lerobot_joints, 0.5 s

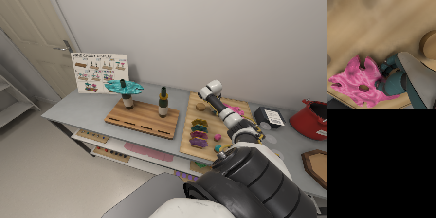R joints 11 56 72 31 -98 -66, 259 -705 44, -57 -68 -45, 29 34 -89, 10, tips 15 35 125, 24 62 125, 6 57 126, -10 40 66, -22 39 59. Torso joints 323. Base. Head -35 45. Camera 83 -53 622, 54 -40 -74, -57 -82 3
{"j1.pos": 11.1, "j2.pos": 56.0, "j3.pos": 71.6, "j4.pos": 30.9, "j5.pos": -98.3, "j6.pos": -66.2, "grip.pos": 10, "thumb_x.pos": 15.2, "thumb_y.pos": 34.9, "thumb_z.pos": 124.7, "index_x.pos": 23.9, "index_y.pos": 62.2, "index_z.pos": 125.3, "middle_x.pos": 6.3, "middle_y.pos": 57.0, "middle_z.pos": 126.3, "ring_x.pos": -9.8, "ring_y.pos": 39.9, "ring_z.pos": 66.1, "little_x.pos": -21.6, "little_y.pos": 39.1, "little_z.pos": 59.4, "t1.pos": 322.6, "forward.pos": 0.0, "left.pos": 0.0, "turn_left.pos": 0.0, "pan.pos": -34.8, "tilt.pos": 44.9}

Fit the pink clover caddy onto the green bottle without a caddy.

{"j1.pos": 13.4, "j2.pos": 53.2, "j3.pos": 70.0, "j4.pos": 24.2, "j5.pos": -100.1, "j6.pos": -67.7, "grip.pos": 0, "thumb_x.pos": 17.4, "thumb_y.pos": 56.6, "thumb_z.pos": 116.5, "index_x.pos": 21.7, "index_y.pos": 52.3, "index_z.pos": 121.8, "middle_x.pos": 5.4, "middle_y.pos": 45.4, "middle_z.pos": 120.5, "ring_x.pos": -9.8, "ring_y.pos": 40.4, "ring_z.pos": 63.6, "little_x.pos": -20.5, "little_y.pos": 39.1, "little_z.pos": 57.4, "t1.pos": 322.6, "forward.pos": -0.1, "left.pos": 0.1, "turn_left.pos": 0.0, "pan.pos": -34.8, "tilt.pos": 44.9}
